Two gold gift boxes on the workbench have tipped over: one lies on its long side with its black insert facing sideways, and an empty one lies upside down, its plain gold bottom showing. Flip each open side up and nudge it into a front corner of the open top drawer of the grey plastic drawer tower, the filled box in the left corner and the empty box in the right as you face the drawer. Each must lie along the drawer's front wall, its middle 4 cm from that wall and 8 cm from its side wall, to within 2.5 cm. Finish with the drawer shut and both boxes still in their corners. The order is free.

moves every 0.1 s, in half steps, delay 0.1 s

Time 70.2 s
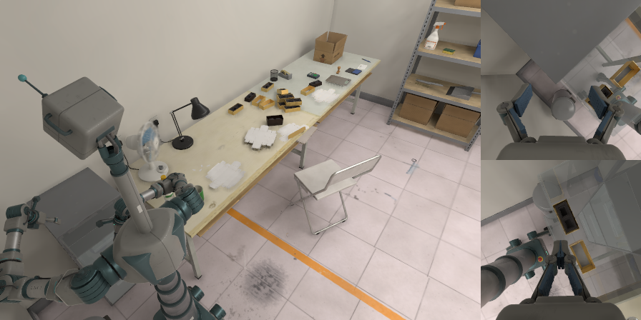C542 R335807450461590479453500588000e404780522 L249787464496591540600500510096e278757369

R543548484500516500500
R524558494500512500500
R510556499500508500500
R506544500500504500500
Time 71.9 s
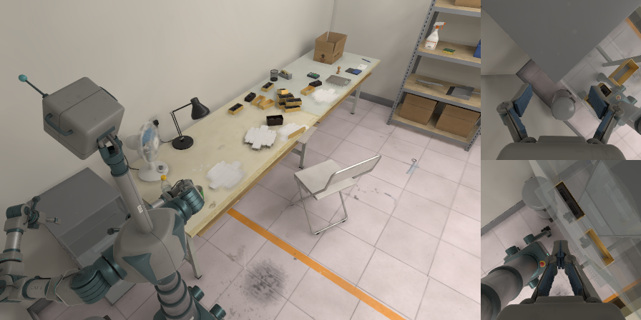C542 R338825452457589485467500594000e414789519 L249787464496591540600500510096e278757369

R430496557e478474512
R427494560500502500500e473472509
R429494561e472476505
R429494561
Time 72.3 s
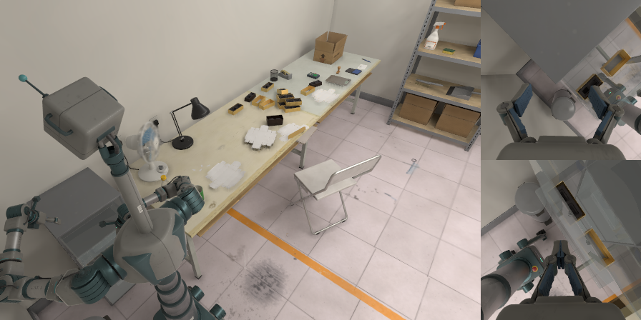C542 R323825464458589485467500594000e409784521 L249787464496591540600500510096e278757369

R430496560
R429494559
R433494557
R438494553500500503500
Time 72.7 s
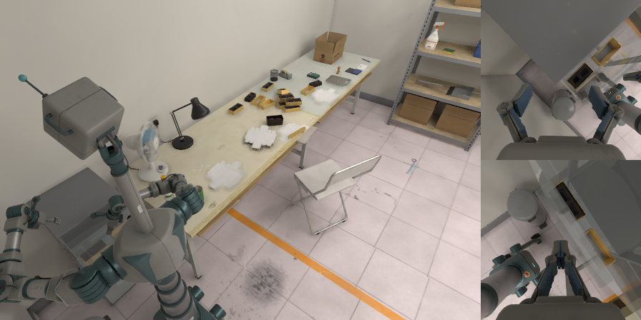C542 R308825477458590485467500594000e402780521 L249787464496591540600500510096e278757369

R443496548
R448496544
R458496537
R464494531
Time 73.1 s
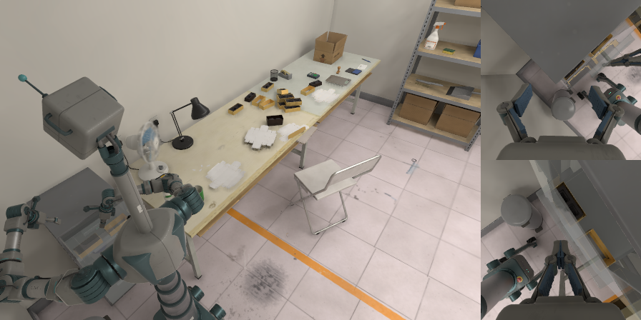C542 R295825487458589485467501594000e395777519 L249787464496591540600500510096e278757369

R472496526
R478496521
R484496515
R487494512
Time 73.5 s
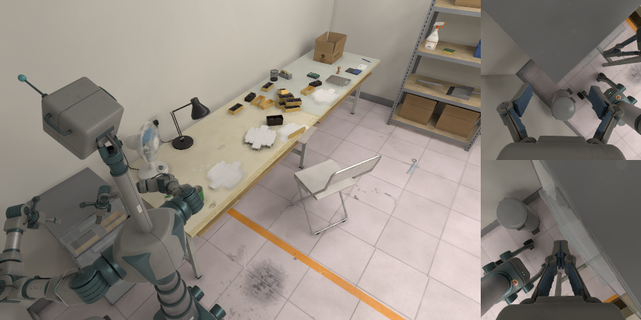C542 R288825493458589485467500594000e390775516 L249787464496591540600500510096e278757369

R488496511
R487496512
hold
hold
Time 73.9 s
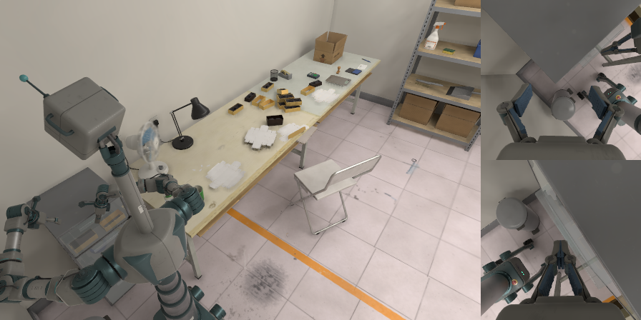C542 R287825494459590484466501594000e388774515 L250787463496591540600500510096e278757369

R497494503
R507490496501504504510
R523484484501502504509
R536478471501500501531
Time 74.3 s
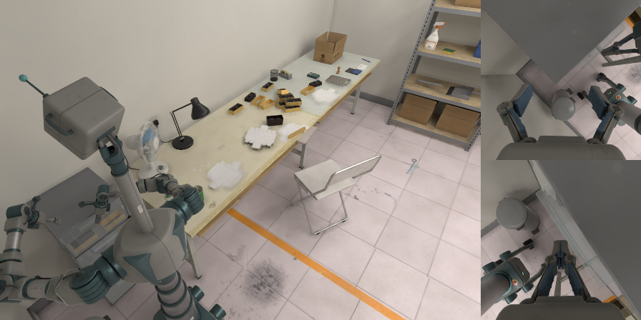C542 R287825493458589485467501594000e389774516 L249787464496591540600500510096e278757369

R545478466
R542474469500500500540
R538472476500500500536
R530472477500500500540
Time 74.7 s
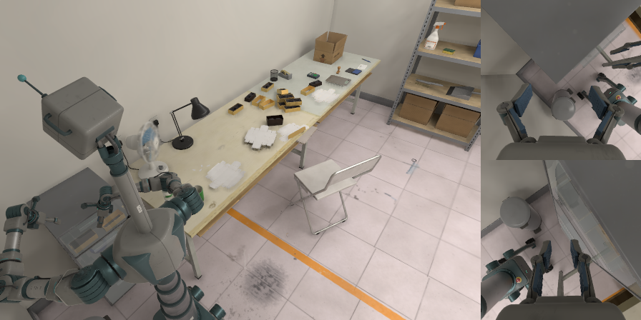C542 R294820487457589486467500594044e395775520 L249787464496591540600500510096e278757369

R526474481500500500525
R522474482500500500527
R519480488
R514488492
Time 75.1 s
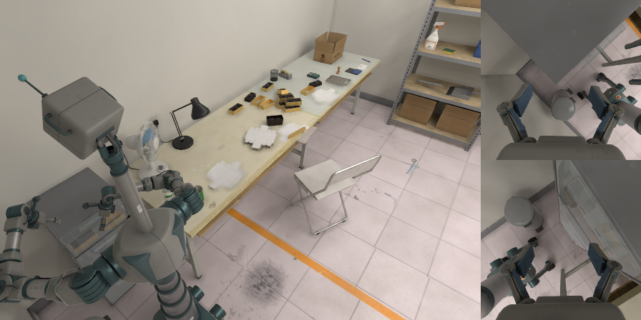C542 R300815483457589486468499595096e397774522 L249787464496591540600500510096e278757369

R507492496
hold
hold
R503498500
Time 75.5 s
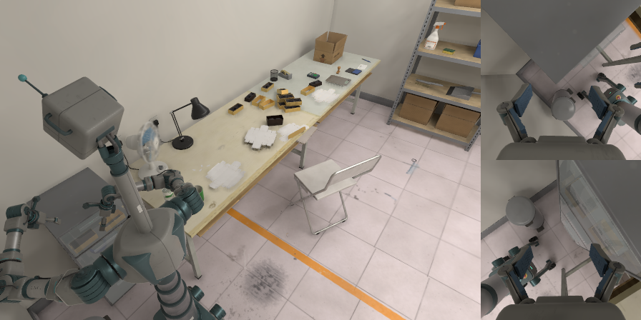C542 R301813482457589486468499595096e398773522 L249787464496591540600500510096e278757369

hold
hold
hold
hold
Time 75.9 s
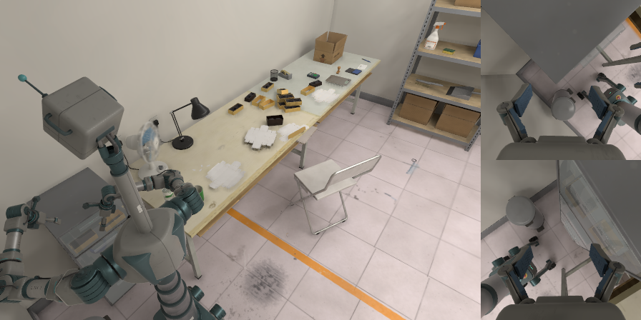C542 R301813482457589486468499595096e398773522 L249787464496591540600500510096e278757369

hold
hold
hold
hold
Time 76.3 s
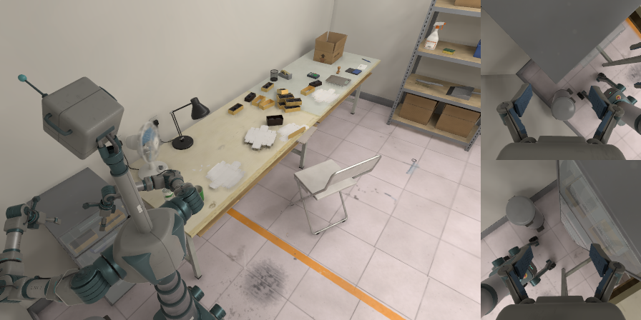C542 R301813482457589486468499595096e398773522 L249787464496591540600500510096e278757369

done
